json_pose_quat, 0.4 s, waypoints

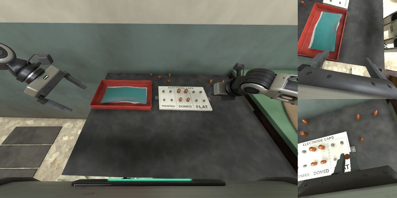R 445 -326 78, 51 -2 -86, -4 -100 0, 15. L 369 296 145, -3 -57 -82, -100 6 0, 109. Base. Head 0 52. Camera 115 0 459, 61 0 -79, 0 -100 0
{"right": {"position": [0.445, -0.326, 0.078], "rotation": [0.006, 0.964, -0.019, 0.265], "gripper": 0.015}, "left": {"position": [0.369, 0.296, 0.145], "rotation": [0.217, 0.653, -0.695, 0.206], "gripper": 0.109}, "base": [0.000, 0.000, 0.000], "head": [-0.001, 0.909]}

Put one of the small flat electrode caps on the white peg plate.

{"right": {"position": [0.445, -0.309, 0.054], "rotation": [0.004, 0.964, -0.011, 0.265], "gripper": 0.000}, "left": {"position": [0.369, 0.295, 0.145]}, "head": [-0.002, 0.907]}
